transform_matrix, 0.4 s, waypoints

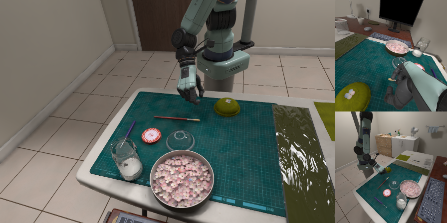R 333 281 69, -24 33 -91, 79 61 1, 10, tips 17 29 106, 18 65 108, 6 43 74, -10 40 66, -21 39 59. Camera 690 776 562, -30 -69 -66, -87 48 -10
matrix: -0.565 0.790 -0.239 0.333 0.719 0.613 0.326 0.281 0.405 0.012 -0.914 0.069; gripper: 0.010; thumb: 0.017 0.029 0.106; index: 0.018 0.065 0.108; middle: 0.006 0.043 0.074; ring: -0.010 0.040 0.066; little: -0.021 0.039 0.059

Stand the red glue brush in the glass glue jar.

matrix: -0.720 0.671 -0.178 0.458 0.651 0.741 0.161 0.228 0.240 0.000 -0.971 0.029; gripper: 0.011; thumb: 0.018 0.028 0.106; ring: -0.010 0.039 0.066; little: -0.021 0.040 0.059
